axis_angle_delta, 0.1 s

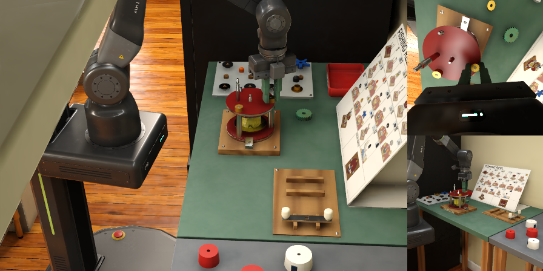R 478 79 114, 0 -1 -100, 84 54 -1, 19. Base. Camera 729 -1366 1041, -24 78 -58, 96 26 -4

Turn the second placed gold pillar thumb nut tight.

position: -0.1 0.1 -0.1; rotation: 0.00 0.00 -1.00 29.0; gripper: 0.0
base: 0.0 0.0 0.0
